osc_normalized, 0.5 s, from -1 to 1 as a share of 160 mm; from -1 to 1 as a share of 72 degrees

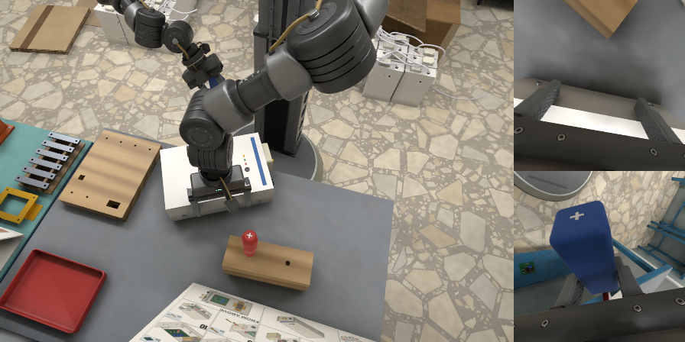R 233 -87 27, 12 60 -80, -50 73 47, 42. L 568 81 59, 9 6 -99, 58 -81 0, 109. Base. Camera 847 284 794, -47 -19 -86, -38 92 0

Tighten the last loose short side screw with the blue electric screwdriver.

[0.370, -0.574, -0.003, -0.097, -0.069, 0.007, 0.42, 0.000, 0.000, 0.000, 0.000, 0.000, 0.000, -0.98, 0.000, 0.000, 0.000]
